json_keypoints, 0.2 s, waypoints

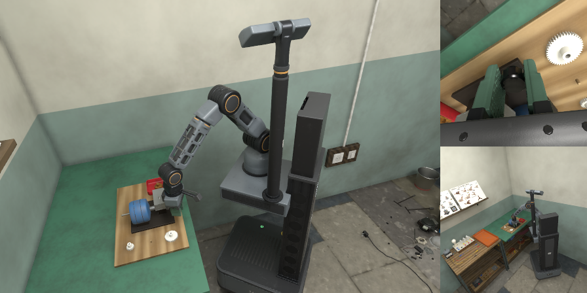R 264 409 90, 0 1 -100, -31 95 1, 25. Base. Camera -269 1034 931, 38 -74 -56, -91 -42 -6
{"arm": {"points": [264.6, 408.0, 209.8, 271.3, 387.4, 89.7, 257.6, 430.0, 89.9]}, "base": [0.0, 0.0, 0.000]}

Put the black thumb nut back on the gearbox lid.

{"arm": {"points": [280.2, 403.9, 256.6, 283.3, 394.8, 136.6, 276.7, 414.3, 136.7]}}
